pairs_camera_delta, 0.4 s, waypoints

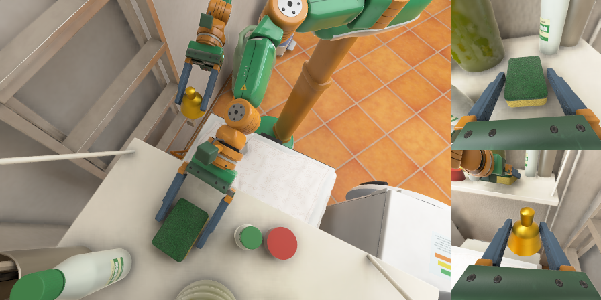R -80 -111 514, -28 96 -5, -96 -27 11, 51. L -80 141 401, -48 87 7, -86 -49 16, 78. Camera 849, 2 -35 -94

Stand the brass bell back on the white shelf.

R: position x=-1 y=+1 z=+0 rotation rx=+0.0 ry=+0.0 rz=-0.1 grip=-10 | L: position x=+11 y=-31 z=-20 rotation rx=+0.1 ry=+0.4 rz=+0.9
